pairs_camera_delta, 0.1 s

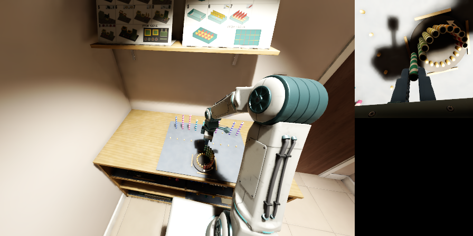R 184 148 742, 1 75 67, -32 63 -71, 12. Base. Camera 1550, 0 -75 -66

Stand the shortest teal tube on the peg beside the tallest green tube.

position x=-6 y=+5 z=-4 rotation rx=-0.2 ry=-0.1 rz=+0.0 grip=-2 | base forward=+0 left=+0 turn_left=+0.0
